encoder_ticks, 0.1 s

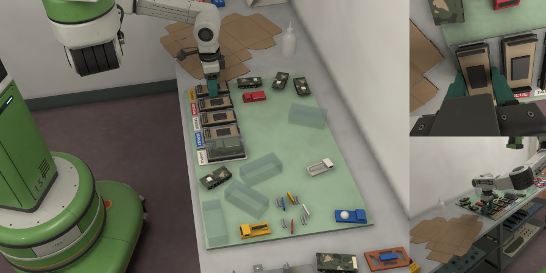R joints -120 82 108 109 -76 -76 -13, 495 349 36, 0 0 -100, 35 -94 0, 47. Torso joints 313. Base. Camera 802 -723 935, -22 67 -71, 97 23 -8
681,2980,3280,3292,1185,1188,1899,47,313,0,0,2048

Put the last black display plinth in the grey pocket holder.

682,2976,3284,3289,1191,1191,1899,38,313,0,0,2048
